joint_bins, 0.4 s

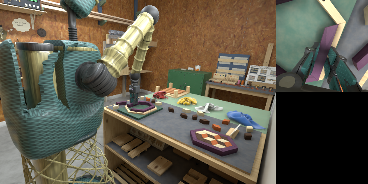R joints 135 -4 33 117 -46 -30 66, 572 64 67, 0 -1 -100, -6 100 -1, 23. Torso joints 595. Base. Camera -303 -841 508, 69 68 -27, 71 -70 4

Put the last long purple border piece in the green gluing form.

128 127 129 127 128 127 130 87 127 128 128 128
